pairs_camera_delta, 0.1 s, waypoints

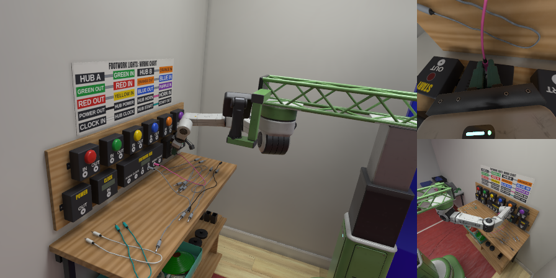R -207 78 1679, -34 64 69, -37 58 -72, 11. Base. Camera 753, 9 -94 -33

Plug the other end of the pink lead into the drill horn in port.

position x=-3 y=-1 z=+0 rotation rx=+0.2 ry=-0.4 rz=+0.8 grip=+19 | base forward=+0 left=+0 turn_left=+0.0
